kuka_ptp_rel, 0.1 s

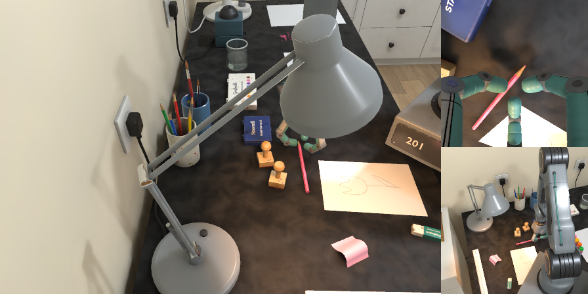R joints 55 46 137 4 -3 162, 247 -273 20, 0 0 -100, -77 64 0, 21, tips 0 -18 133, 16 10 133, -16 9 132. Torso joints 514. Camera 801 68 624, -47 -55 -69, -73 68 -5

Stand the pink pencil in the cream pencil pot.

PTP_REL {A1 0.06, A2 -0.02, A3 0.11, A4 -2.25, A5 -0.16, A6 2.17}
GRIP(21.3)
